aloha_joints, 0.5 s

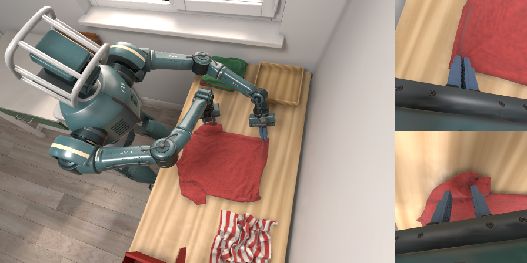R joints 86 -17 -102 67 -91 81 -27, 392 161 56, 2 -4 -100, 93 37 0, 34. L joints 69 26 -77 46 -75 54 -81, 662 153 24, 29 -54 -79, -96 -12 -26, 3. Torso joints 357. Base. Camera 627 -311 1045, -25 37 -89, 94 29 -14
[1.199, 0.449, -1.350, 0.804, -1.316, 0.935, -1.407, 0.03, 1.492, -0.298, -1.786, 1.164, -1.585, 1.408, -0.475, 0.31, 0.357, 0.000, 0.000, 0.000]

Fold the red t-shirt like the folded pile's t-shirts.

[1.136, 0.466, -1.255, 0.780, -1.208, 0.923, -1.501, 0.03, 1.443, -0.314, -1.799, 1.113, -1.602, 1.354, -0.553, 0.31, 0.357, 0.000, 0.000, 0.000]
